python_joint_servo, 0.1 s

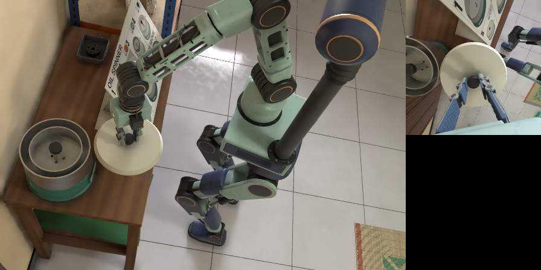R joints -41 17 -1 112 0 51 84, 358 282 229, 0 0 -100, -69 -72 0, 30. Torso joints 335. Base. Camera 122 874 1375, 3 -52 -86, -93 -33 17
arm.servo_j([-0.719, 0.302, -0.011, 1.951, 0.005, 0.889, 1.469])
arm.gripper.move(0.030)
torso.move(0.335)
base.move(0.000, 0.000, 0.000)

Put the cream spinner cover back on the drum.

arm.servo_j([-0.701, 0.367, -0.016, 1.775, 0.007, 1.003, 1.447])
arm.gripper.move(0.000)
